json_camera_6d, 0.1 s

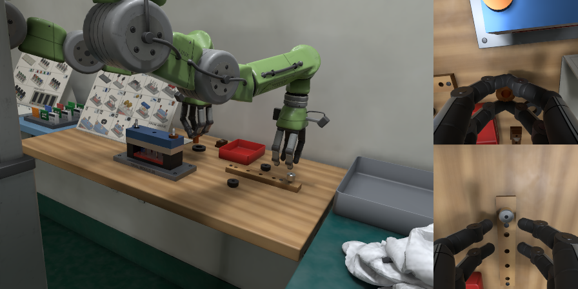R 189 42 896, -7 95 32, -51 24 -83, 31, tips 18 -24 146, 18 24 147, -18 23 147, -18 -24 146. L -64 -34 1017, -6 94 33, -78 -25 57, 0, tips 19 3 145, 18 -3 145, -18 -3 145, -18 2 146. Base. Camera 388, 7 -95 -32
{"right": {"position": [0.189, 0.042, 0.896], "rotation": [0.857, 0.223, -0.465, -0.510, 0.238, -0.826], "gripper": 0.031, "thumb": [0.018, -0.024, 0.146], "index": [0.018, 0.024, 0.147], "middle": [-0.018, 0.023, 0.147], "ring": [-0.018, -0.024, 0.146]}, "left": {"position": [-0.064, -0.034, 1.017], "rotation": [-0.622, 0.223, -0.751, -0.781, -0.246, 0.574], "gripper": 0.000, "thumb": [0.019, 0.003, 0.145], "index": [0.018, -0.003, 0.145], "middle": [-0.018, -0.003, 0.145], "ring": [-0.018, 0.002, 0.146]}, "base": [0.000, 0.000, 0.000]}

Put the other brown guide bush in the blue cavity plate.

{"right": {"position": [0.188, 0.041, 0.896], "rotation": [0.857, 0.222, -0.465, -0.510, 0.238, -0.826], "gripper": 0.031, "thumb": [0.018, -0.025, 0.147], "index": [0.018, 0.023, 0.147], "middle": [-0.018, 0.024, 0.147], "ring": [-0.018, -0.024, 0.147]}, "left": {"position": [-0.109, -0.064, 1.004], "rotation": [-0.621, 0.214, -0.754, -0.781, -0.250, 0.572], "gripper": 0.001, "thumb": [0.018, -0.006, 0.141], "index": [0.018, 0.010, 0.139], "middle": [-0.018, 0.011, 0.138], "ring": [-0.018, -0.013, 0.138]}, "base": [0.000, 0.000, 0.000]}
